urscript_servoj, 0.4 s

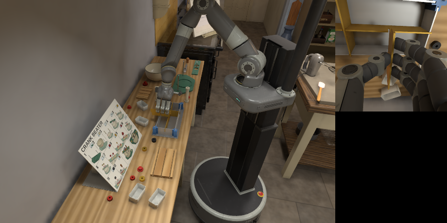R joints 52 44 21 120 -33 18 -76, 468 -232 125, 13 6 -99, 48 87 11, 0, tips 0 -11 175, 30 10 178, 0 9 178, -30 9 178. Torso joints 931. Base. Camera 847 910 1036, -27 -75 -61, -94 33 1
servoj([0.9118, 0.7639, 0.3643, 2.1027, -0.5693, 0.3060, -1.3219])
rq_move(255)
set_thumb([0.000, -0.011, 0.175])
set_index([0.030, 0.010, 0.178])
set_middle([0.000, 0.009, 0.178])
set_ring([-0.030, 0.009, 0.178])
set_torso([0.931])
set_base([0.000, 0.000, 0.0000])

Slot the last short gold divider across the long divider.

servoj([0.9217, 0.7365, 0.3346, 2.2299, -0.5680, 0.1877, -1.2885])
set_thumb([0.000, 0.009, 0.164])
set_index([0.030, -0.001, 0.173])
set_middle([0.000, -0.001, 0.173])
set_ring([-0.030, -0.004, 0.172])
set_base([0.000, 0.000, -0.0001])
